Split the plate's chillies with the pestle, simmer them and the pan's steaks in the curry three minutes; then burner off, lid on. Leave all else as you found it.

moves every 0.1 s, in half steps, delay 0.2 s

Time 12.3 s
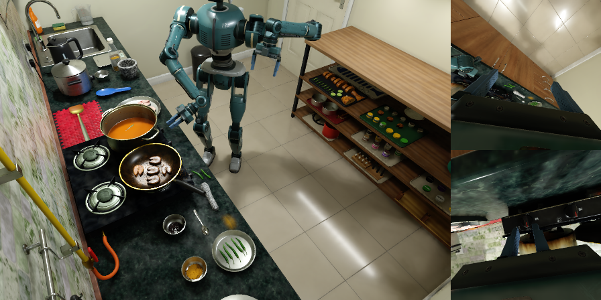C546 R421764549419539456548500412028e424700619 L547697574484595473586500449110e615669629

R481510490
hold
R500500500
R500498500500500500497
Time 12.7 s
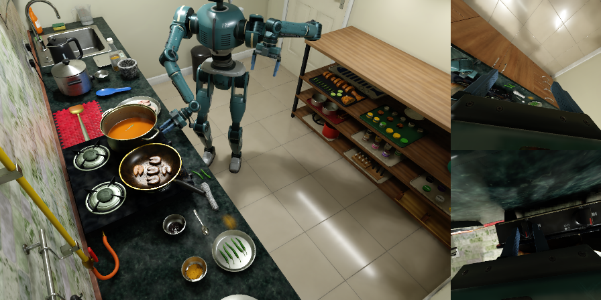C546 R415767545419539456548500412028e424702619 L547697574484595473586500449110e615669629

hold
R500500500500500500497
hold
R500500500500500500497
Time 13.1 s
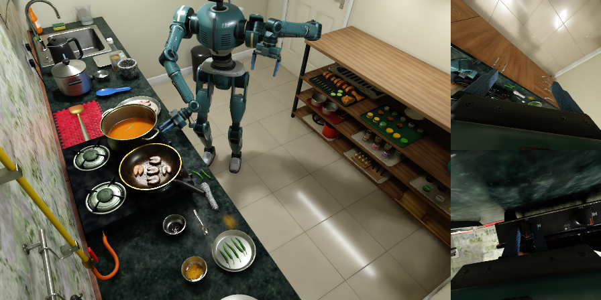C546 R415767545419539455548500413022e424702619 L547697574484595473586500449110e615669629

hold
R500500500500500500497
hold
R500500500500500500497
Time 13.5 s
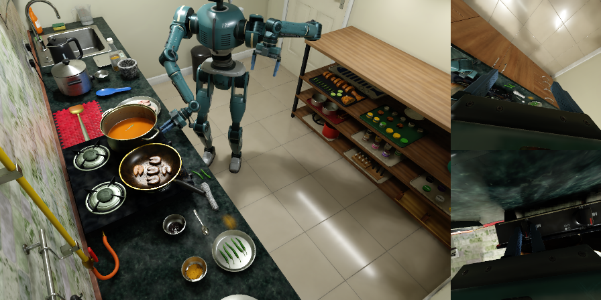C546 R415767545419539455548500413016e424702619 L547697574484595473586500449110e615669629

hold
R500500500500500500497
hold
R500500500500500500497
